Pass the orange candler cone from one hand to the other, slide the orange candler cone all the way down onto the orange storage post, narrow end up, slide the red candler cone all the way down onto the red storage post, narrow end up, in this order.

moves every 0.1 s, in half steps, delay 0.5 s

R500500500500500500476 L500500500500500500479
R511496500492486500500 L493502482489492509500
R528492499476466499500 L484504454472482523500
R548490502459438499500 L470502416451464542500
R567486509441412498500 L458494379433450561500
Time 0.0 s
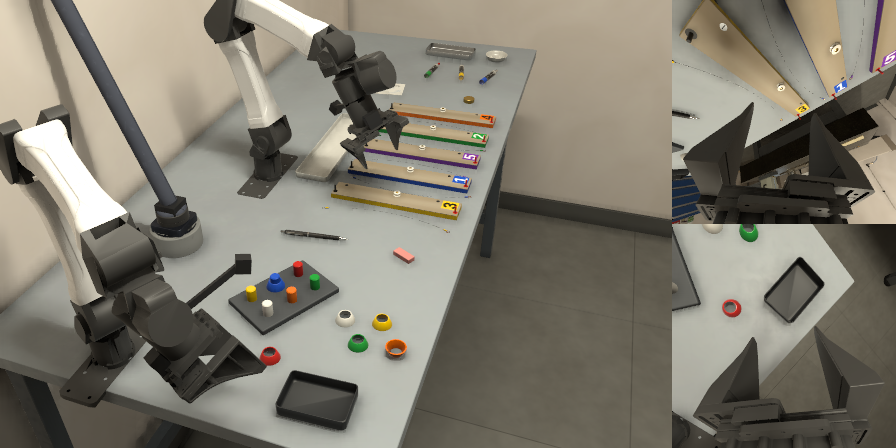C535 R462674414558582498553460425075 L518678557544588481583468545075

R577486510428394494500 L452478354422436575500
R581492511421384493500 L443466340418428591500
R582502512418378490500 L439450339421426602500
R585510515416374489500 L435438346427428610500
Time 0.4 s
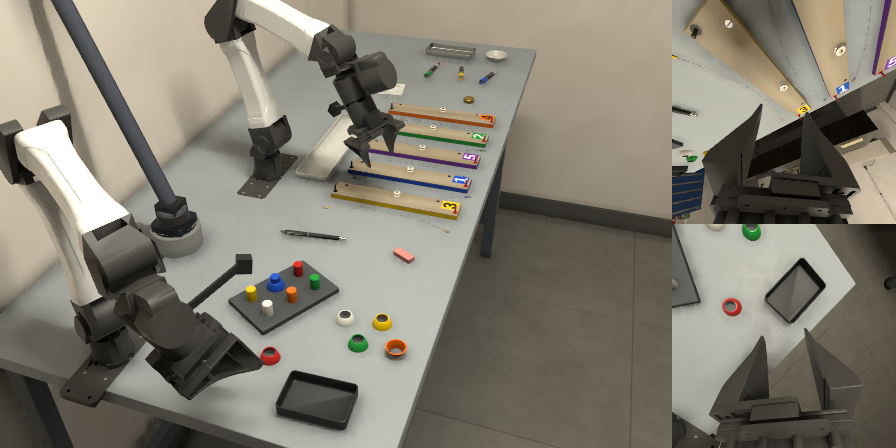C535 R464674416557582500560458432051 L517679554540589477583476551054

R588516518415372488500 L436428361437432612500
R592522522415372485500 L444422377447440610500
R598524525413372481500 L454420395458448601500
R602530529415372479500 L466424412465458591500
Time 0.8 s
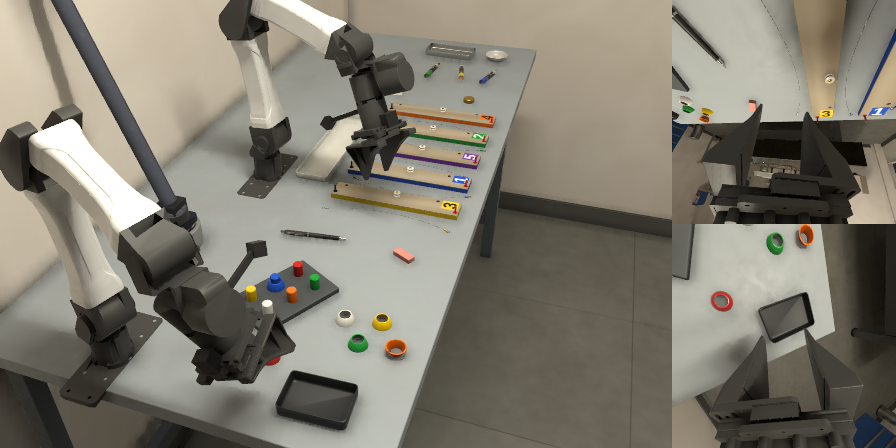C535 R476673419558581505581444483051 L513677535520587455565522573054

R607536530416374478500 L475430428473466580500
R611540532419378475500 L482438444479474568500
R610544530423384473500 L486450459485482553500
R602546532429394473500 L488464472489488537500
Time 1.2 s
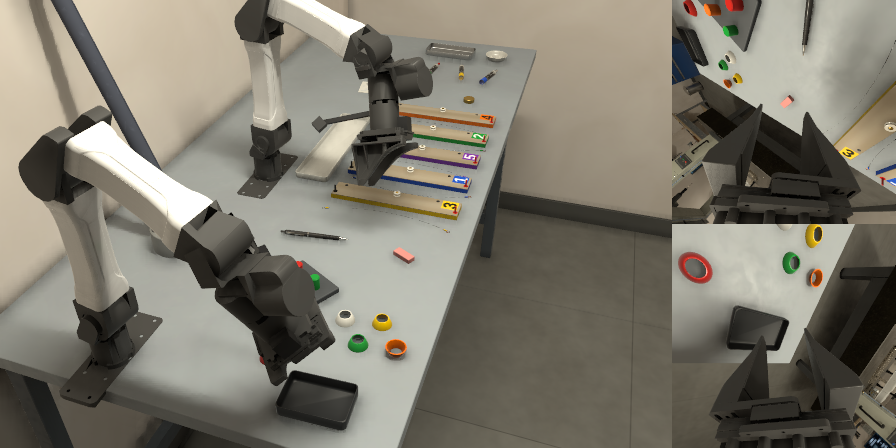C535 R489675425558581511567445549051 L507669519498577436524562574054

R594542529436406474500 L490476482
R585536529443420476500
R568536524453434480500
R551540519464448485500
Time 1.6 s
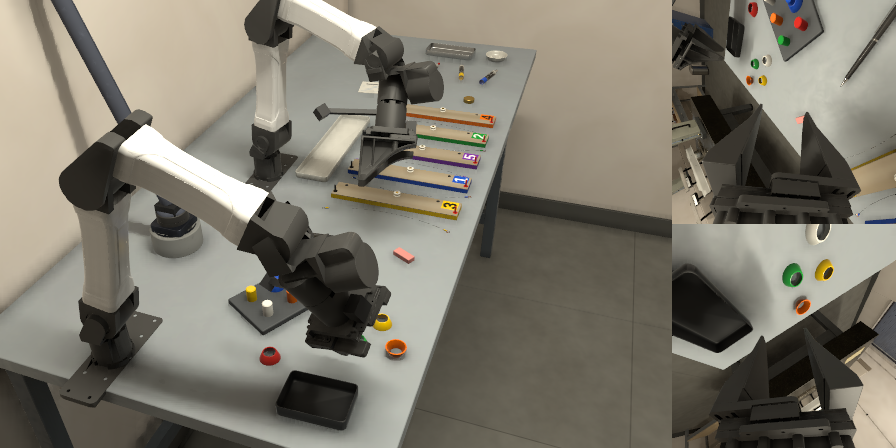C535 R504681432558580517521465591051 L505661510486567427493573568054

R534538511474464489500
R524530501
hold
hold
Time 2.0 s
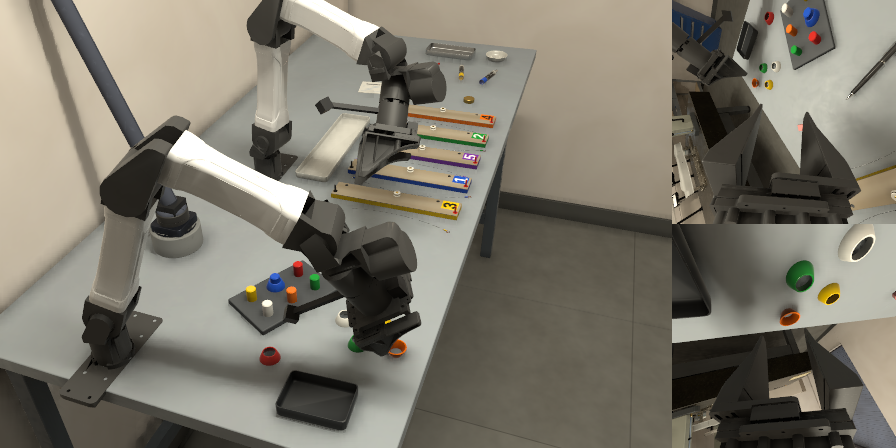C535 R515688439557579521479489597051 L504659509483565426485573567054

hold
hold
hold
hold
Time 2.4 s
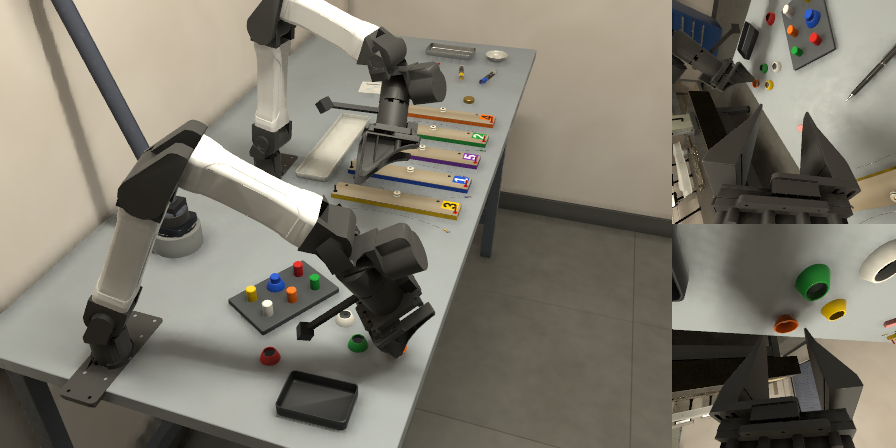C535 R518692440557579522465498594051 L504659509483564425485573567054

R507508507496498490500
R509504514495498482500
R509510520494498477500
R506508520494498477500
R516502515494500480500
R523504508495502485500
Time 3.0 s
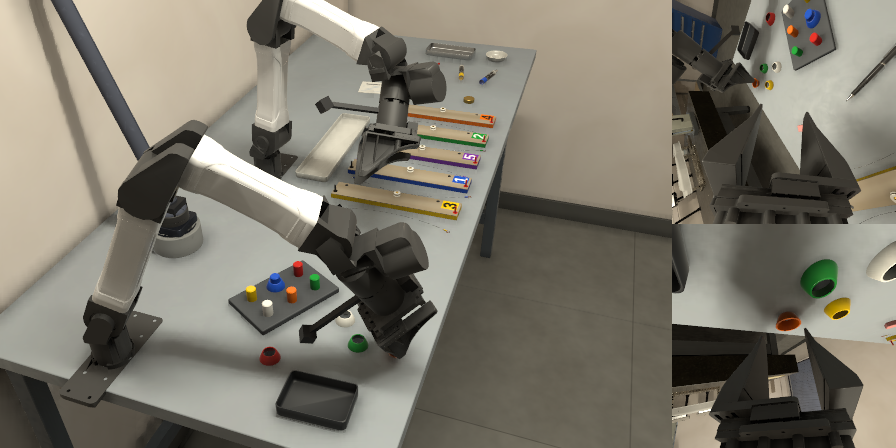C535 R518691440557579522464500593051 L504659509483564425485573567054

R518512504
R511516503
hold
hold
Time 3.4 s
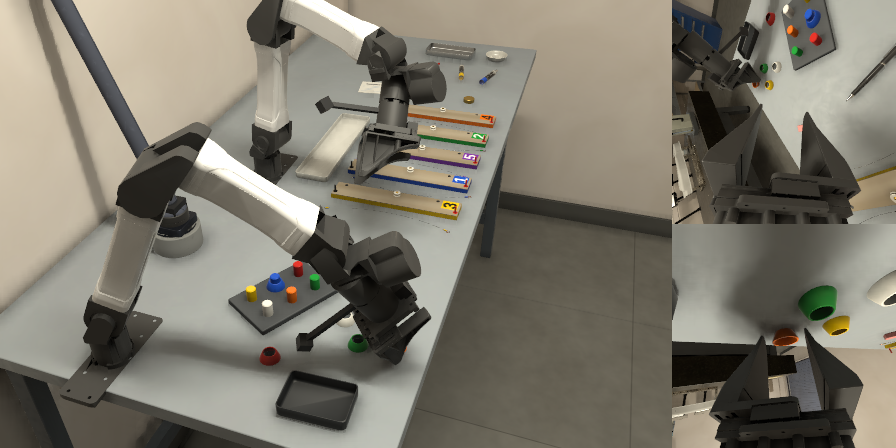C535 R517697442559577522463503593051 L504659509483564425485573567054

hold
hold
hold
hold
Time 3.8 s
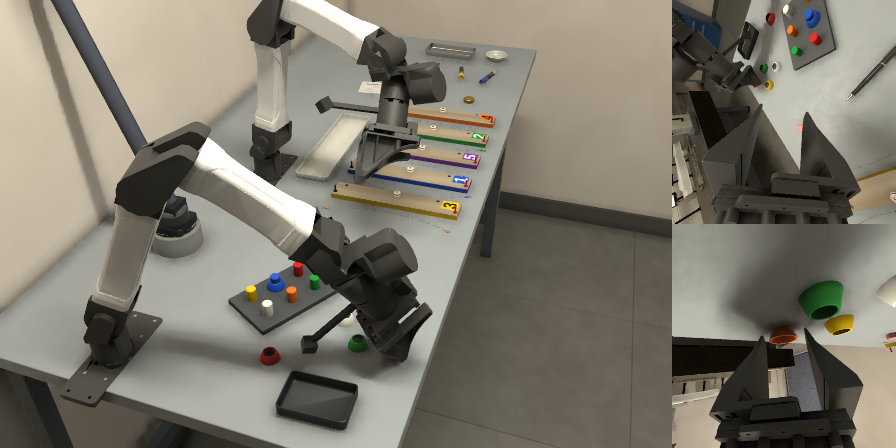C535 R519696443564574521463506593051 L504659509483564425485573567054

R494520503
hold
hold
R494520503500502503479
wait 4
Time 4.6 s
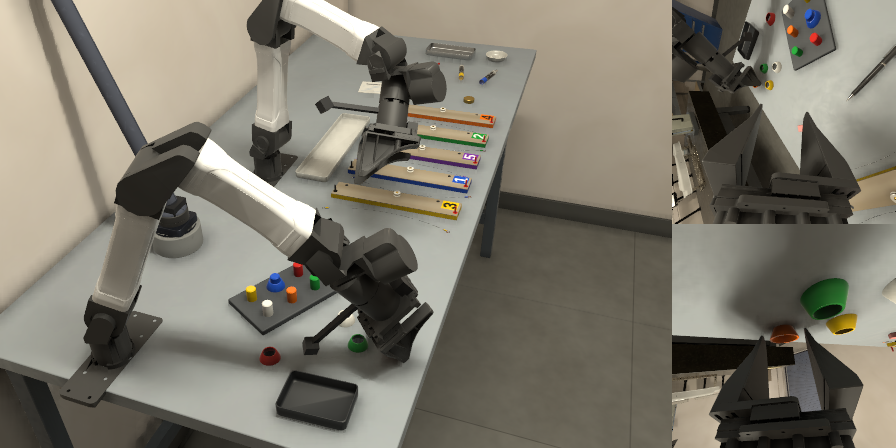C535 R520696443565573521463506593051 L504659509483564425485573567054

R494520503500502506495
hold
hold
R499472501500502500500 L502484474495498526500
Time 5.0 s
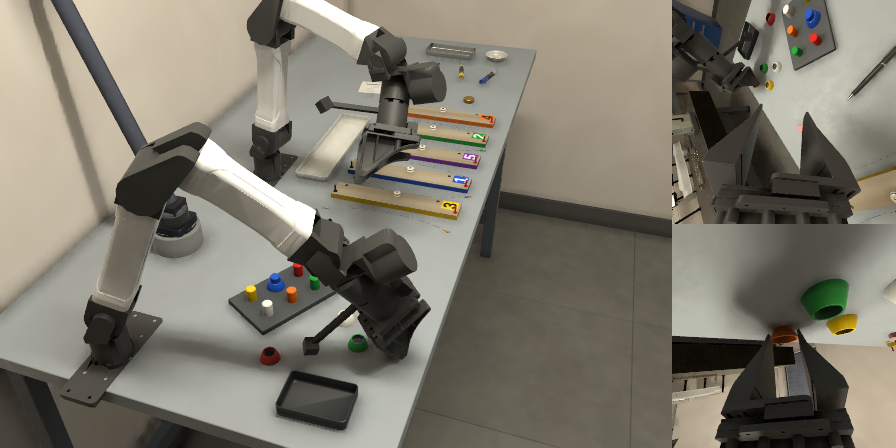C535 R520697443565573521464506593034 L504659509483564425485573567054

R503426506501504496500 L510474457494494547500
R509396528512516487500 L524462434492490572500
R517372555526530473500 L534454422491486591500
R523362586544544457500 L534454424491486599500
R522370607561554448500 L533454431492486601500
R511388610578556448500 L530460443493488593500
R506396603591556449500 L527464451495488584500
R502384596601550447500 L523468459496492574500
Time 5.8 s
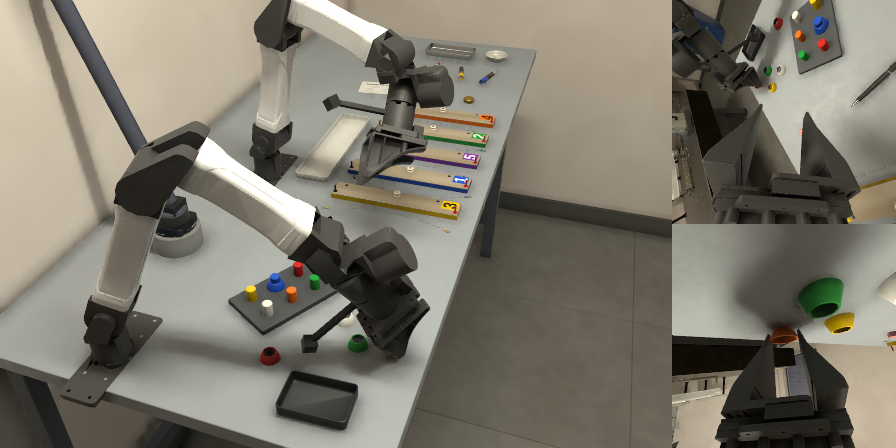C535 R520692444565573520466505594034 L508657504475560424472571565054

R499366591606544444500 L518472467497494561500
R489352584608536443500 L512476476498496545500
R479350574606528444500
R467356560599520448500 L501486490
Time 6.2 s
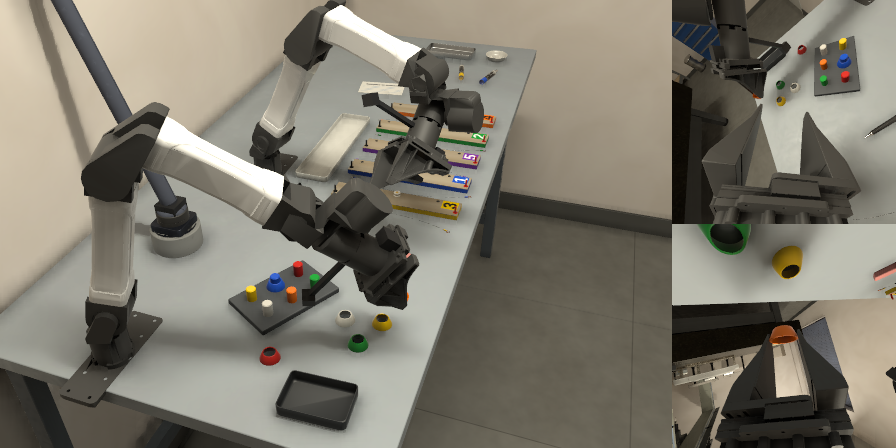C535 R520676459582553521483487598034 L514653494460544420442555560054

R460368547592514456500 L500490492497500514500
R458380535581508462500
R459392525571506466500
R465406516560504472500
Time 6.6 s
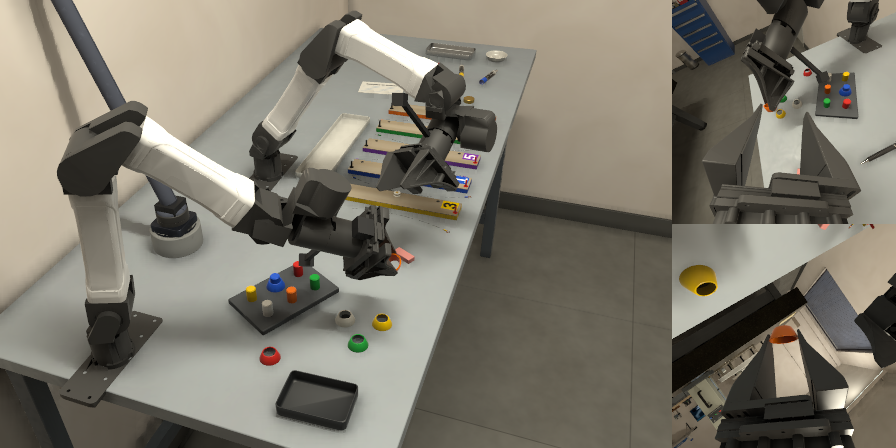C535 R517666473594528522495450586034 L517651490453533418429540557054

R469422512550502476500
R477440506
R484454502525502485500
hold
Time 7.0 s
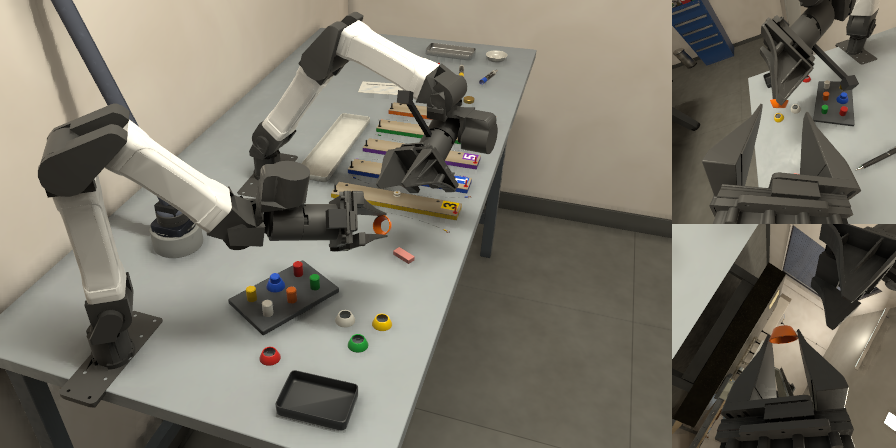C535 R511653481597504522489422562034 L517650490452531418427537557054

hold
hold
hold
hold
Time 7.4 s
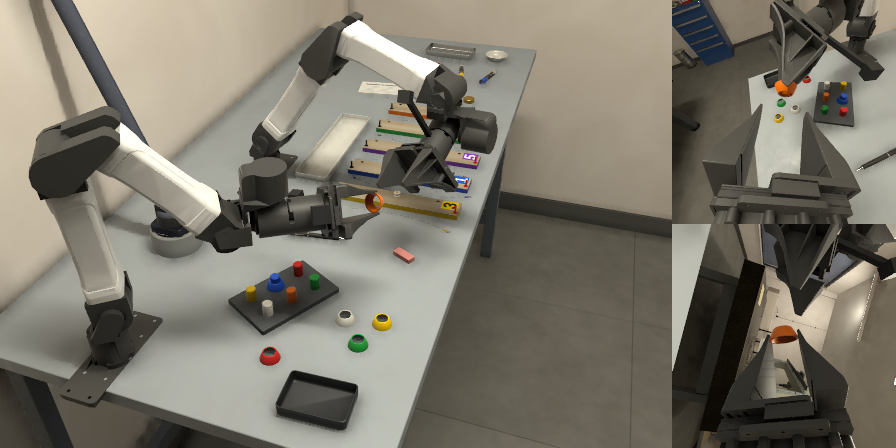C535 R508645483597491521482413545034 L517650490452531418427537557054

hold
L488500480493500507500
L477498469487500510500
L467500460485500510500
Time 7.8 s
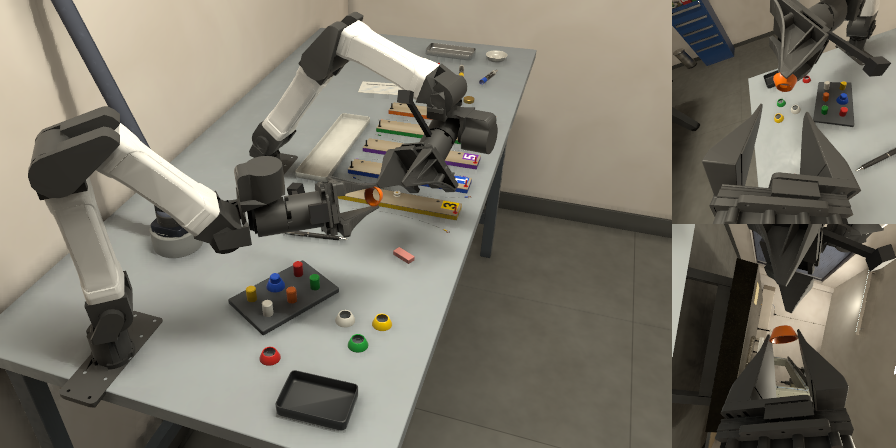C535 R507643483597488520480411542034 L517650490452531418427537557054

L462490455
L471468455484498499500
L479454461487496493500
L482452469
L485458475
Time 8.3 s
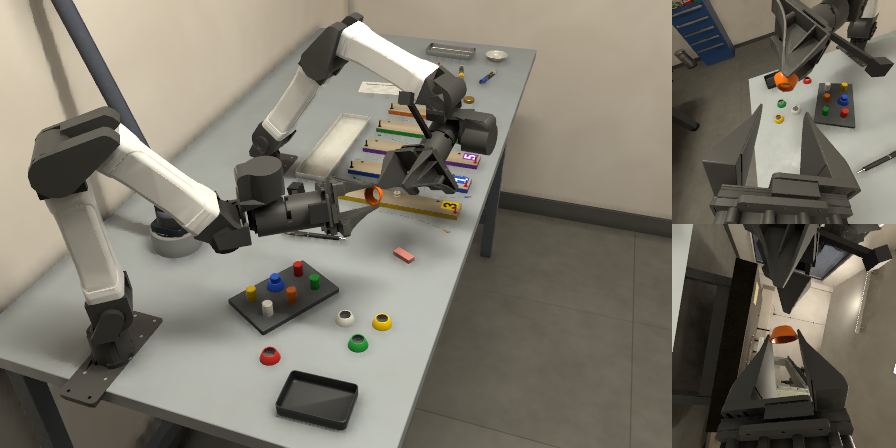C535 R507643483597488520480411542034 L516652489451529417425535556054

L487468482
L488478486
hold
hold
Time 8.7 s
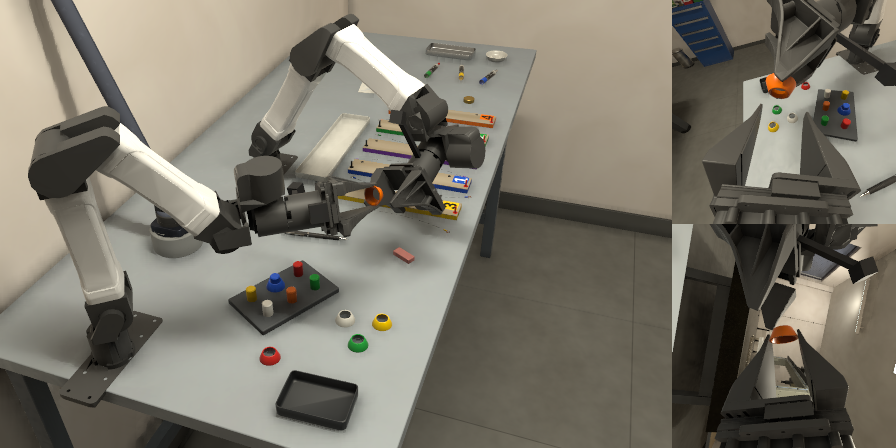C535 R507643483597488520480411542034 L511653483451526417424534555054

L491484497
hold
hold
hold
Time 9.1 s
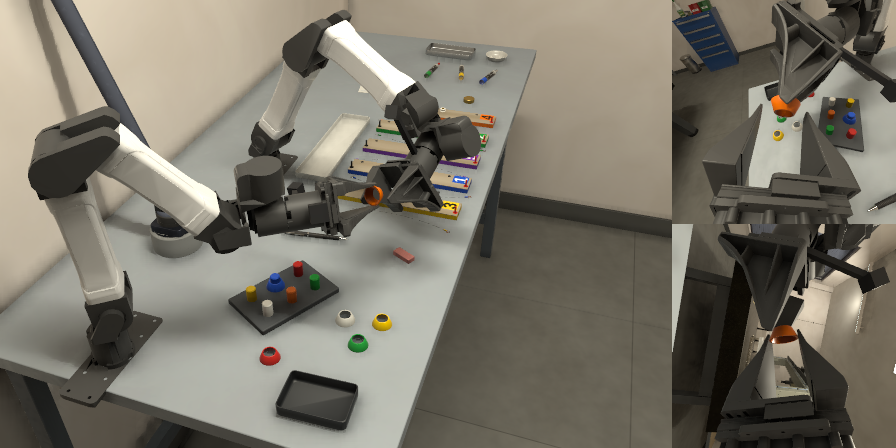C535 R507643483597488520480411542034 L510650480452524416424536554054

hold
hold
L487484502500500497500
L485484505501500499500
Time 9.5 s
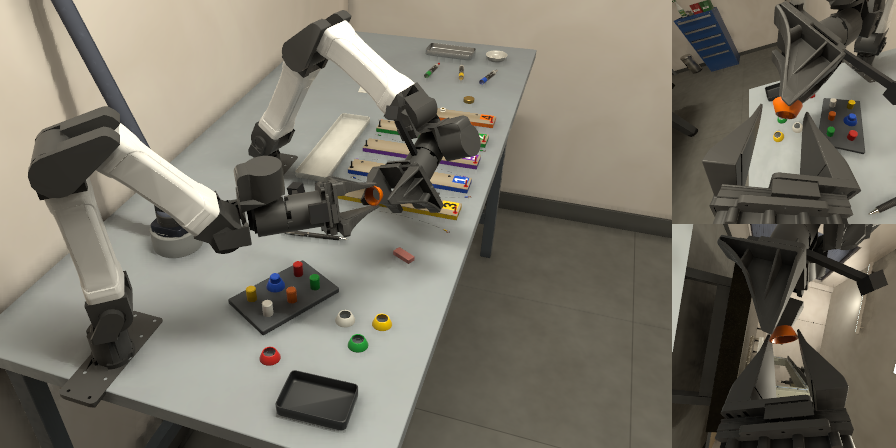C535 R507643483597488520480411542034 L510650480452524416423535554054

L485482505501500501500
L485482505
L485484505
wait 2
L487488502
hold
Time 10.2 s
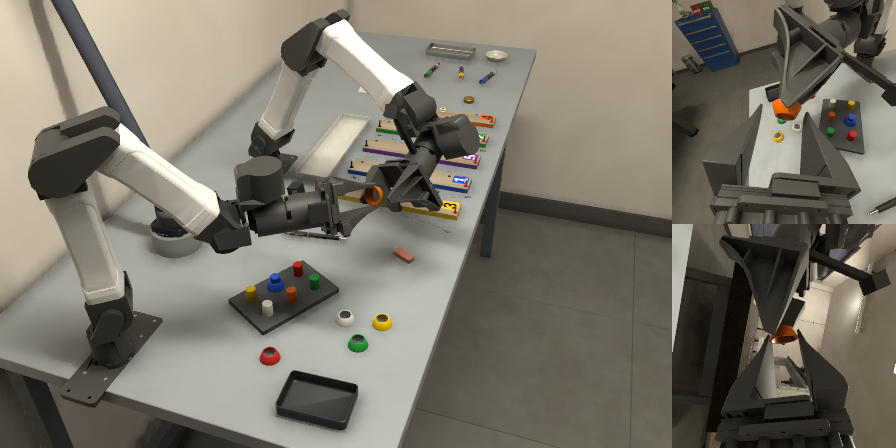C535 R507643483597488520480411542034 L510649480452524416423536554054

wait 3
L489488500500500497500
L489486497
hold
L489484497
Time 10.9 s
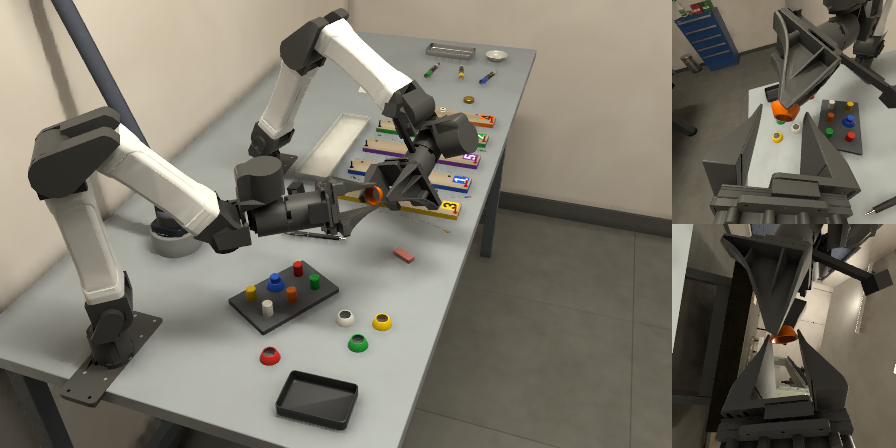C535 R507643483597488520480411542034 L509649480452524416423535554054

hold
L492484500499498496500
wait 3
L493488499
hold
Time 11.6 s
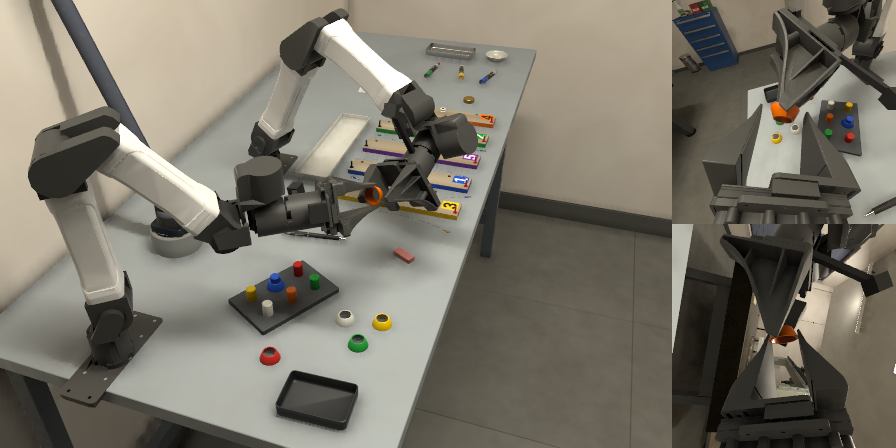C535 R507643483597488520480411542034 L509649480451524416423534554054

hold
L492488500499500496475
hold
hold
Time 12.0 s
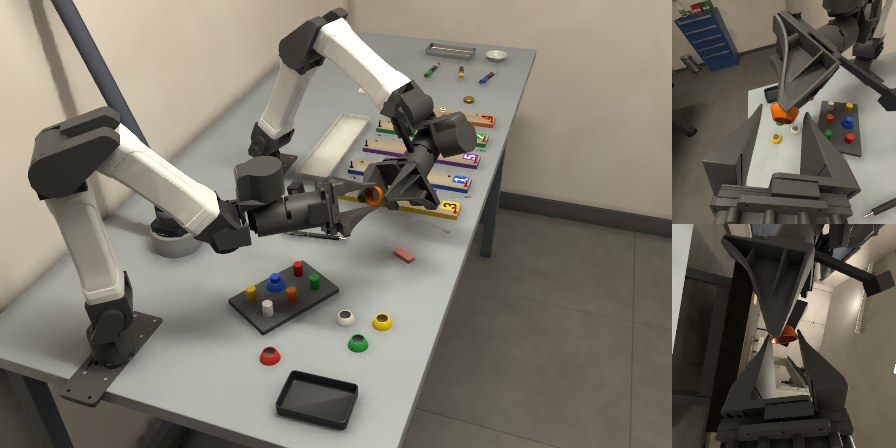C535 R507643483597488520480411542034 L509648480452523416423535554054

hold
hold
L493488499499500496494
hold
hold
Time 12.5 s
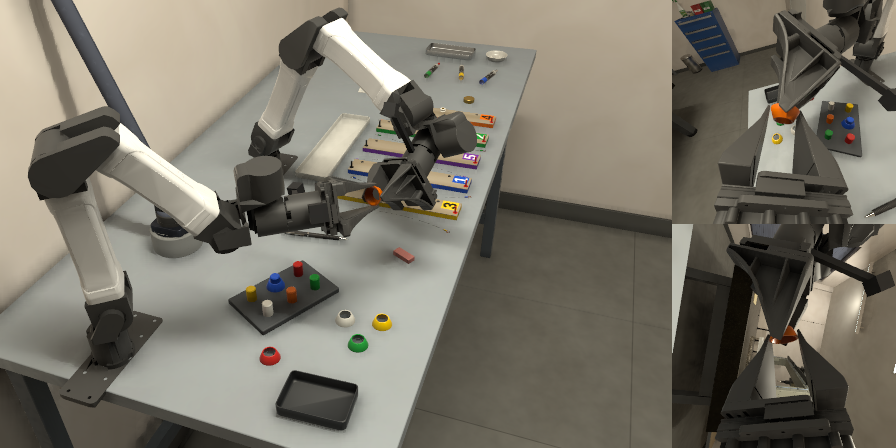C535 R507643483597488520480411542034 L509648480452523416423535554034

R492490500503500497517
R493488499 L494488500
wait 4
R479494491503500500500
R454502475503498503500
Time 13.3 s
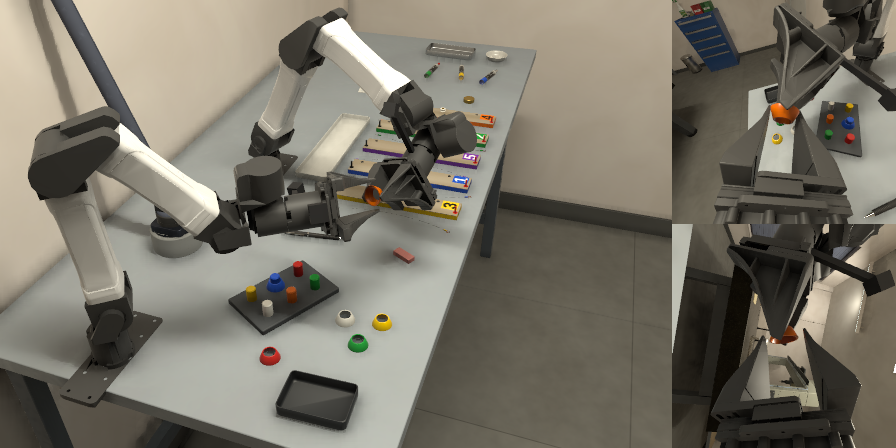C535 R507643483597488520480411542051 L509649480452523416423535554034

R435520455489498509500
R429550438466498515500
R451582430438498524500
R480622437407492536500
R497654442386484546500 L489498497498504487500
R497670436372474555500 L480514492498510470500
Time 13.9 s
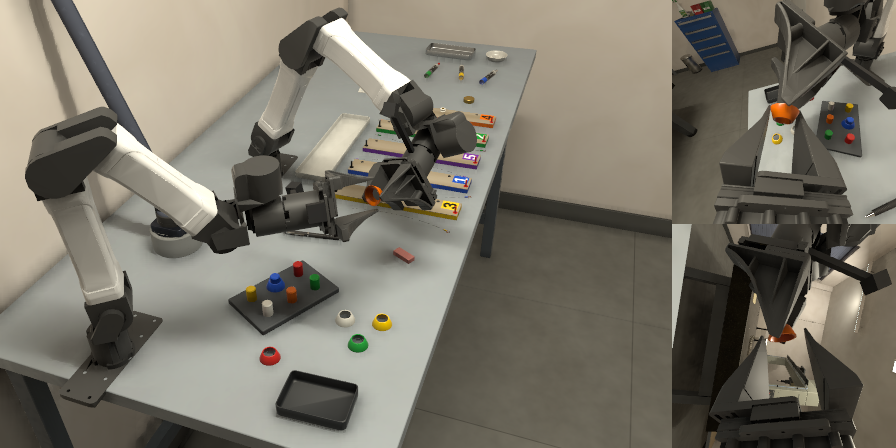C535 R504642481597487520479411541051 L509649480452523416423535554034

R486658428368462554500 L460526484493518446500
R464650422370448555500 L437530476488526420500
R443644418374434556500 L417546471487534401500
R425634417381422558500 L409562471488542391500
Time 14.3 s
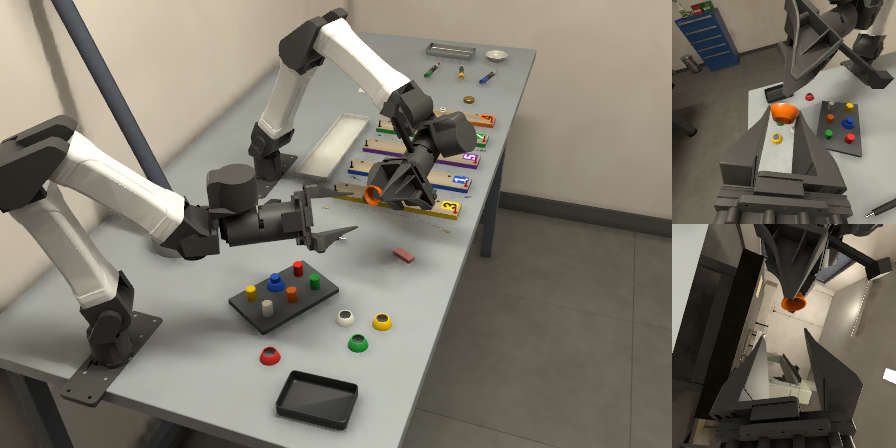C535 R498648470598498519486422561051 L509649480452523416423535554034

R411620420392408557500 L410566475486546384500
R401602427404394557500 L420560479482550380500
R396582438419384553500 L432558484479554377500
R390564453436376547500 L439552488478558379500
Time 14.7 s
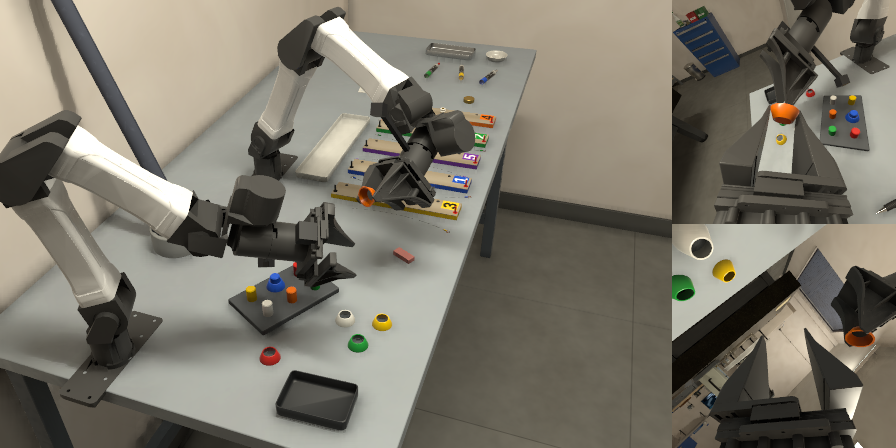C535 R499667459593531521491464593051 L503650478451530418436552557034

R390548467456374540500 L447544488478560379500
R394536481474378533500 L459538491478564382500
R404526493491388524500 L470534491479566383500
R418516504502402516500 L481530493478568384500
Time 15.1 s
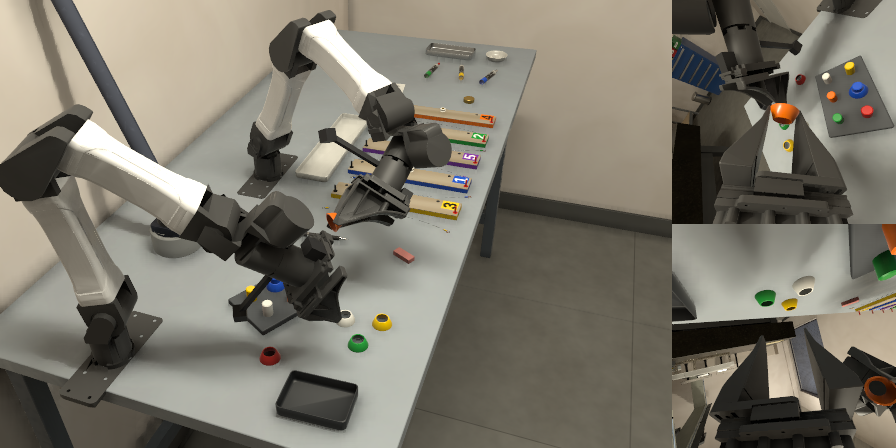C535 R491681447573564526462506592051 L488660473452548427479575563034

R428520514510418513500 L491528495481570387500
R435530521516434510500 L499528499482570391500
R448532522516452507500 L504526499484566398500
R465524519513468504500 L510522498485562408500
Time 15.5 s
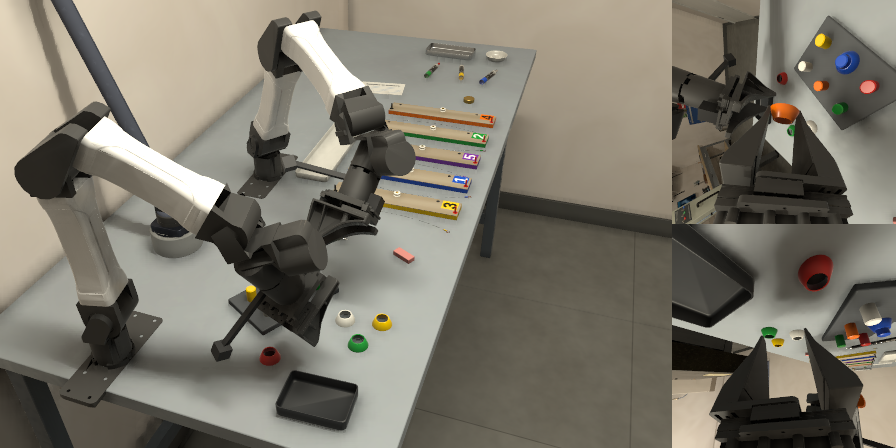C535 R479688439542583537421514560051 L477669471459564435535577553034

R476516516 L513516498487556418500
L515514495489548428500
L517516494492540439500
L517524494493532452500
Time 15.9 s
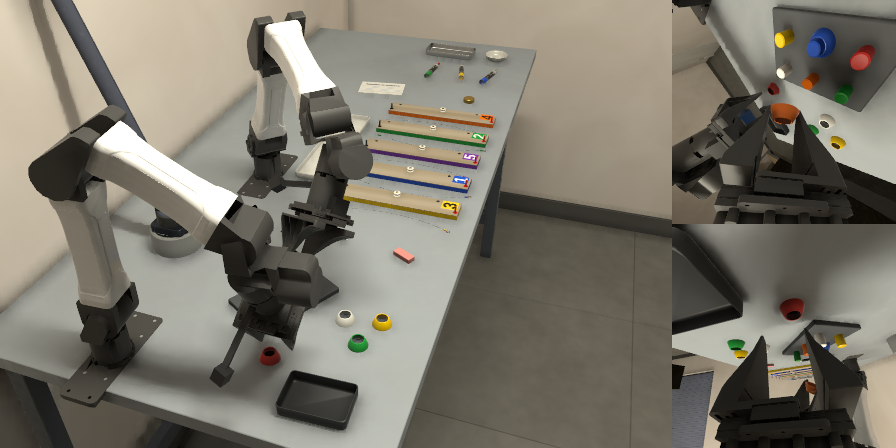C535 R469692439520584550404506528051 L472676469472575441580553529034

L517522494494524463500
L515516495
hold
hold
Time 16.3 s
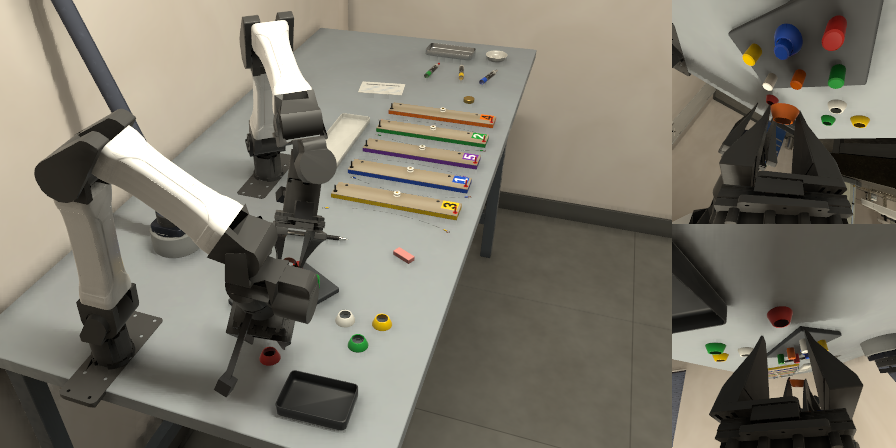C535 R467693441515583554402506519051 L471680469483581444597523503034

hold
hold
hold
hold
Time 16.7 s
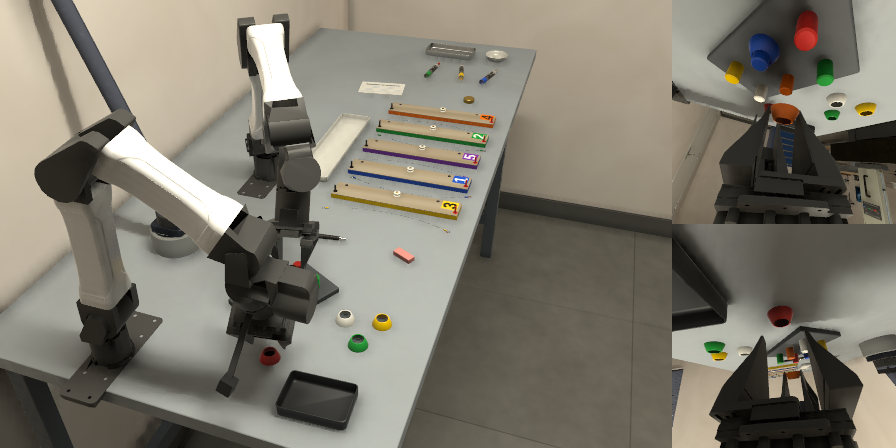C535 R467693441515583554402506518051 L472684469489583445599508493034

R496510507500500497500 L487516493499498504500
R500514508496500493500 L477534489499496513500
R499526507497500494500 L474542489
R500532503497502497500 L477546492500496514500
